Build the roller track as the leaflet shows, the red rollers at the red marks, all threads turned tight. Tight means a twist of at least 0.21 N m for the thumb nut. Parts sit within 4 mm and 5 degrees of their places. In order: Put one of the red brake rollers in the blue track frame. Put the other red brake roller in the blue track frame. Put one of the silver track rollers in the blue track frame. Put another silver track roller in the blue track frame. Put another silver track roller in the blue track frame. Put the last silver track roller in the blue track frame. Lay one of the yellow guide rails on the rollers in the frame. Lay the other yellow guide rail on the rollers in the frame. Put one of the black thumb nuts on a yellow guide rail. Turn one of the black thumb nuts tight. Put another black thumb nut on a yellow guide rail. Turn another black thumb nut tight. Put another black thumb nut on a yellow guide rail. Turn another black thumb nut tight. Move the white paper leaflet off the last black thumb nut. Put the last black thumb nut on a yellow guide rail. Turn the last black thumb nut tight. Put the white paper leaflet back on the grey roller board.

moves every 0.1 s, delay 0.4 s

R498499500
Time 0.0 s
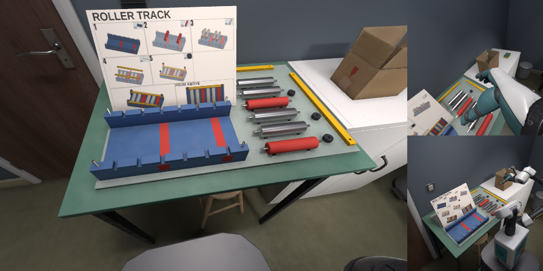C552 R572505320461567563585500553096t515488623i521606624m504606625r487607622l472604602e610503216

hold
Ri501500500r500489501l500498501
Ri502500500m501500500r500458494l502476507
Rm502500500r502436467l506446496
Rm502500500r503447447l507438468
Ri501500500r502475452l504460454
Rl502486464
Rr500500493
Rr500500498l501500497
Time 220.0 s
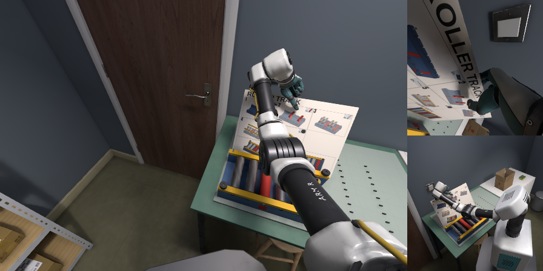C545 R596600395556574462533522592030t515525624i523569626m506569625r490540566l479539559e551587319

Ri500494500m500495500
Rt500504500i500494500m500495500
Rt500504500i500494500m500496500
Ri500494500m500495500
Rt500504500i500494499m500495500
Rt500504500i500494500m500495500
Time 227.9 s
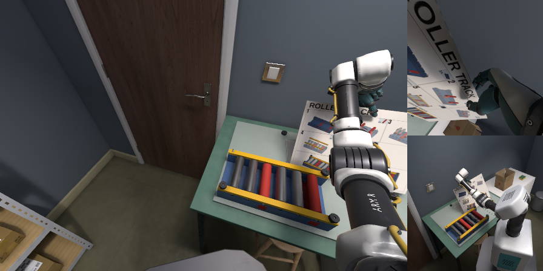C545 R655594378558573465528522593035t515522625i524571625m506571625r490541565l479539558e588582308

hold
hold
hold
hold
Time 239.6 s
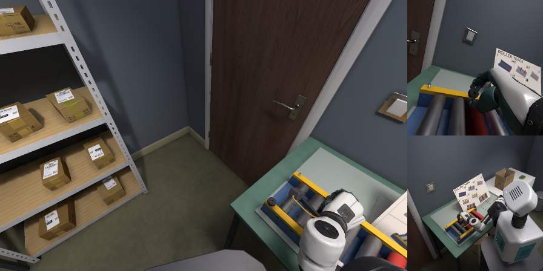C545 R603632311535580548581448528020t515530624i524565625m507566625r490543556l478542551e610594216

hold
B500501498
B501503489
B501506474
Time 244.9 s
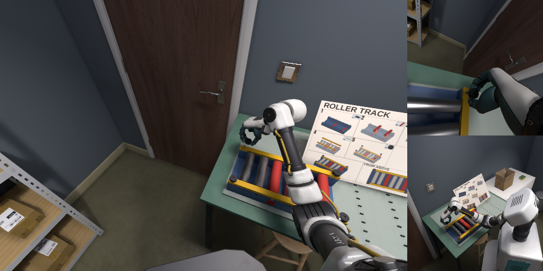C545 R549631375501600498428502569020t515530624i524565625m506565625r490543556l478542551e573616290

hold
Rt500512497i500494498
hold
R500497498
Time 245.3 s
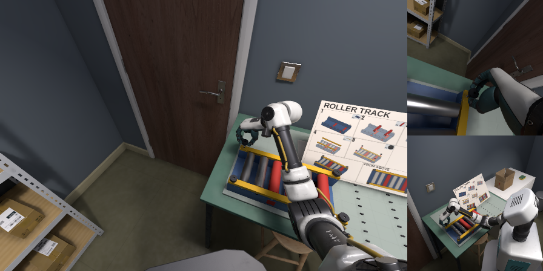C545 R547634376500600500421500562020t515530624i524565625m506565625r490543556l478542551e571616290

R500497497
R500497497
hold
hold
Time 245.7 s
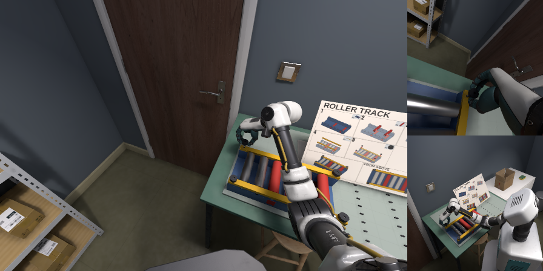C545 R547634376500600500421500562020t514529624i524564625m506565625r490543556l478542551e571616290

R499500499
R499501499
R499502499t502513497
R499502499
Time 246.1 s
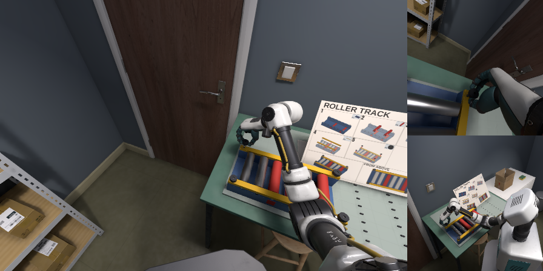C545 R548634376500600500421500562020t514529624i525564625m506565625r490543556l478542551e572617290

R499502498
R499502498
R499502499
R499502499
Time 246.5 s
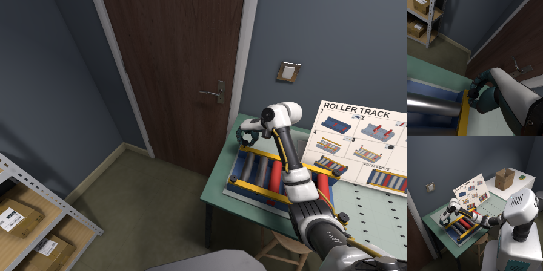C545 R548635376500600500421500562020t514529624i525564625m506565625r490543556l478542551e571617290

hold
hold
hold
R499501499t503513497i498495499
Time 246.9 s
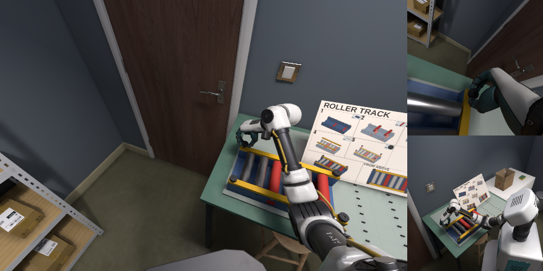C545 R548636376500600500421500562020t514529624i525564625m506565625r490543556l478542551e571617289

R499504499
hold
hold
hold
Rt501507498i500497499m500497499
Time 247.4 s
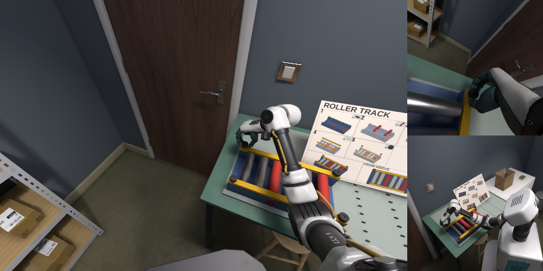C545 R548637376500600500421500562020t514529624i524564625m506565625r490543556l478542551e571617289

Rt500500499i500499500m500499500
Rt500498500i500502500m500502500
Rt500496500i500504500m500504500
Rt500494500i500507500m500506500r500499502l500499501
Ri500505500r500496503l501498505
Rt500497500i500502500m500502500r500499505l500499504
Rr500499504l501498504
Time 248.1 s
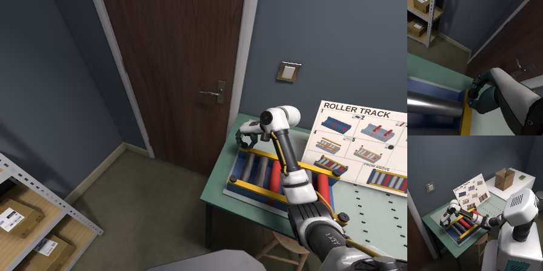C545 R548638376500600500421500562024t515527624i524566625m506566625r490543556l478542551e571618289

R497499491m501499500r500500507l500499505
R491499479r500499505
R496499480r500500504
R512499497m500499500
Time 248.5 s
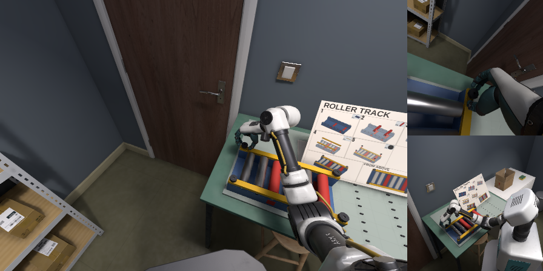C545 R548638376500600500421500562034t515522624i524571625m506571625r490540559l478540554e571618289

R522499517r500500501
R522499530
R513500531m498490498
R499500523i498493500
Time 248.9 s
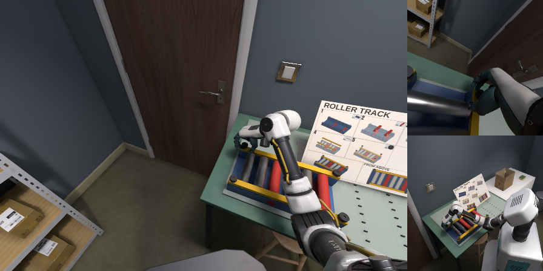C545 R546638370500600500421500562035t515522624i524571625m507573626r490540565l478539559e573620284

R483498508500500500500i499497500m500499500
R472497491i500499500m500501500
R472496477i500501500
R478498468t500501500m500501500
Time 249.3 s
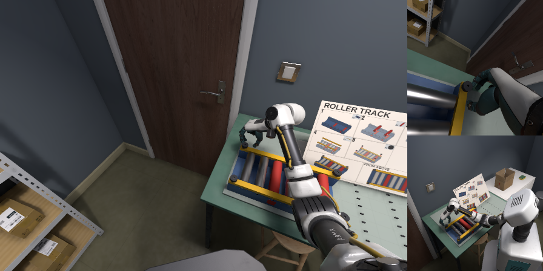C545 R553639381500600500421500562034t515522624i524572625m506570625r490540566l478539559e573615291

R488498469t507506500
R502499476t506508499
R517499491t502502500
R526499507t499500500
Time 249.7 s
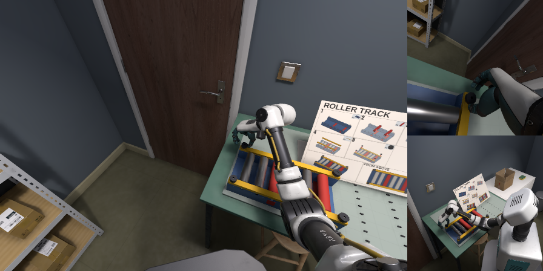C545 R544638377500600500421500562040t509516625i524570625m506571625r490540566l478539559e566617291

R526499521t499499500
R523499531
R512500530m499491498
R498499522i499493499m500497499
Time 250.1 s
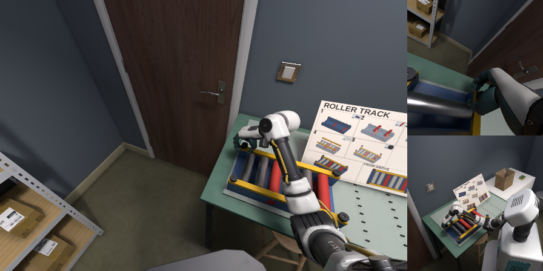C545 R546638370500600500421500562033t516524624i524571626m506572626r490540566l478539559e572620284

R482498508
R473497491i500499500m500501500
R472497477
R478498468
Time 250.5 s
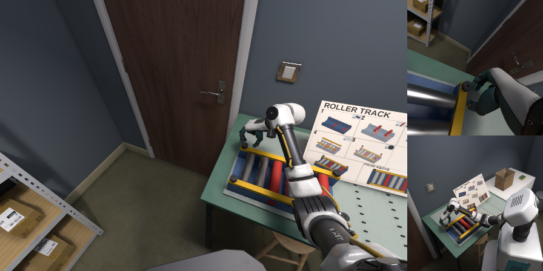C545 R553639381499600499421500561033t515523624i524572626m506571625r490540566l478539559e574614291

R488498469t507505500
R502499476t506507500
R516499491t501502500
R525499507
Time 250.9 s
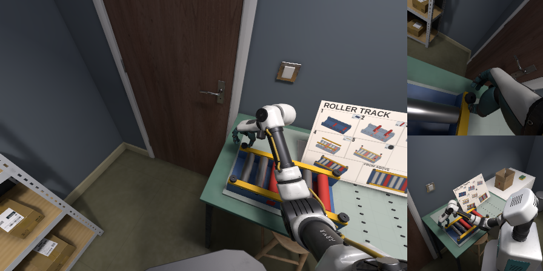C545 R544638377500600500421500562039t509516624i524570626m506571625r490540566l478539559e567617291

R526499521t499499500
R523499531m499496500
R512500529m499491498
R498499522i498493499m500497500
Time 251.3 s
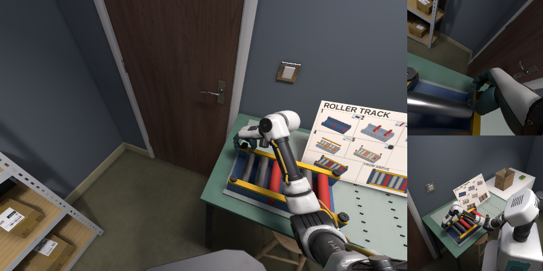C545 R545638370500600500421500562032t516524624i524570626m506571625r490540566l478539559e572620284

R482498508
R473497491i500500499
R472497477i500501500
R478498469
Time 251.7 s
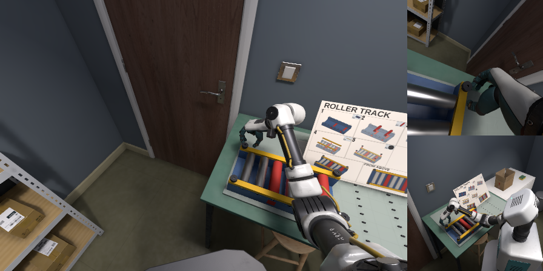C545 R553639380500600499421500561034t515523624i524572626m506571625r490540566l478539559e574614292

R488499469t506505500
R502499476t505508500
R516499490t501502500
R525499507
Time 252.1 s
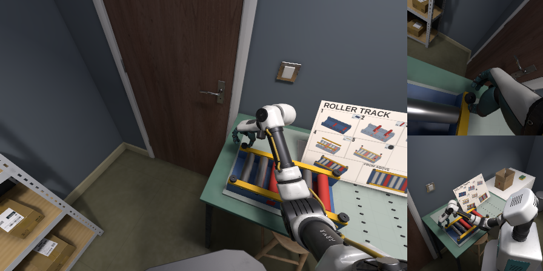C545 R544638377500600500421500562039t509516625i524571625m506570626r490540566l478539559e567617291

R526499521
R523499531m499497499
R512500529m498491498
R498499522i499493499m499497499
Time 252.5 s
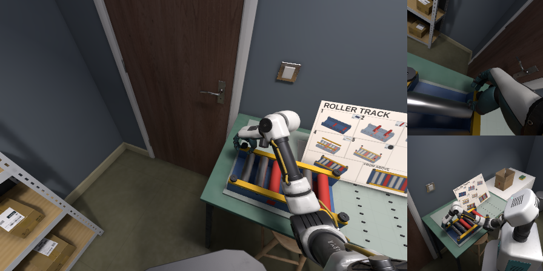C545 R546638370500600500421500562032t516524625i523571625m507571626r490540566l478539559e572620284

R483498508
R473497492i500499500m500501500
R471497477
R478498468i500501500
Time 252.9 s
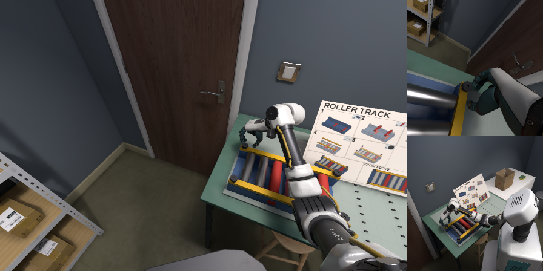C545 R553639381500600499421500561033t515523625i524572625m506570625r490540566l478539559e574615291

R488498468
R502498476t506507499
R516499491t501502500
R525499507
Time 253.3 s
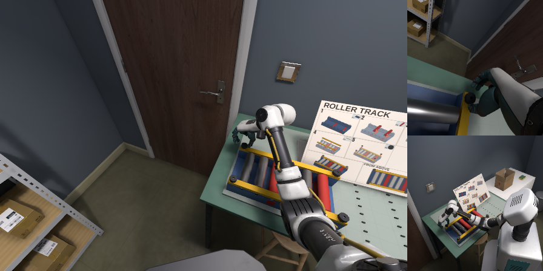C545 R544639377500600500421500562040t509516625i524570625m506571625r490540566l478539559e566617291

R526499521
R523499531
R512500529m499491498
R498499522i498493500
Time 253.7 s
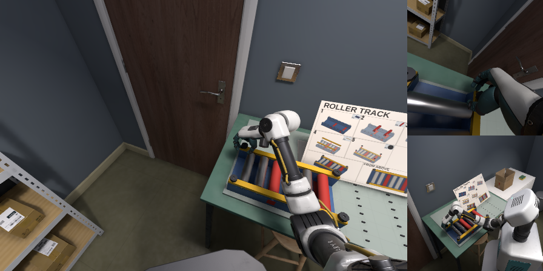C545 R546638370500600500421500562033t516523624i524571625m506572625r490540566l478539559e572620284

R482498507m500499500
R473497491i500499500
R472497477
R478498469m500501500
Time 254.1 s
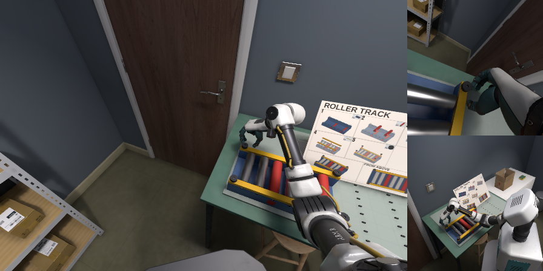C545 R553639381500600499421500561033t515523625i524572625m506571625r490540566l478539559e574614291

R484499472i500501500
R491499484t506507499
Rt501502499
hold
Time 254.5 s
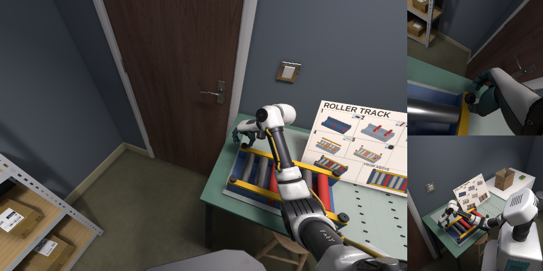C545 R545638378500600500421500562037t509518625i524570625m506570625r490540566l478539559e567617291

Rt499499500
R500498499
hold
R503498495
